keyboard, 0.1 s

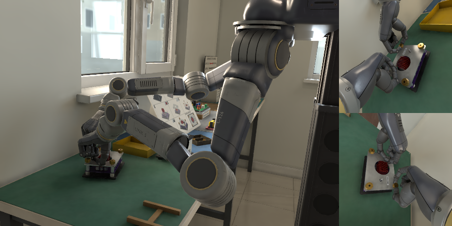R -228 343 924, 0 100 0, -54 0 -84, 0, tips 13 36 106, 24 57 108, 7 45 70, -10 42 62, -22 40 56. L -205 348 820, -9 99 8, 73 12 -68, 0, tips 17 -41 104, 20 -51 106, 7 -45 63, -10 -43 56, -22 -42 51. Base. Camera 386, 1 21 98, 100 -5 0

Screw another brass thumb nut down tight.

R> x1 thumb 2 0 -1
